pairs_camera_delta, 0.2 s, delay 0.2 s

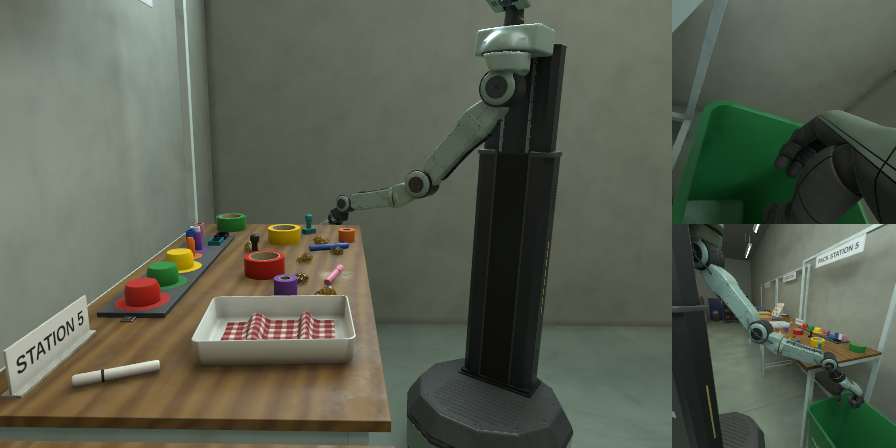R -74 131 2011, -1 98 22, -86 -12 49, 44, tips 19 25 149, 31 88 150, 8 88 150, -14 49 80. Base. Camera 1246, 1 -98 -22

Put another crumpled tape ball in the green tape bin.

position x=-1 y=-44 z=-13 grip=+2 thumb thumb_x=+0 thumb_y=-2 thumb_z=+0 index index_x=+0 index_y=+2 index_z=+0 middle middle_x=+0 middle_y=+2 middle_z=+0 ring ring_x=+0 ring_y=+0 ring_z=+0 | base forward=+0 left=+0 turn_left=+0.0
